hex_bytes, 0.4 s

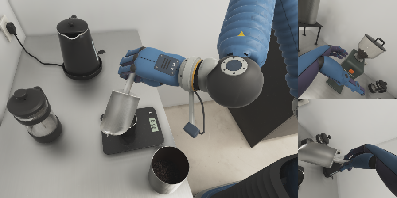R -8 336 326, -35 76 54, -87 -48 12, 5, tips 16 33 145, 23 58 142, 5 47 141, -10 48 137. L 125 229 -95, -75 30 59, 58 -15 80, 116, tips 15 27 139, 23 -111 142, 6 -111 142, -11 -112 137. Camera 641, 6 79 61, 100 -8 0

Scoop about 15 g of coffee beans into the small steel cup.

88274E55F699726511FEE8008008008008008008008008008008008007FF7FC7F8800800800000800800800800800800800800800800800800
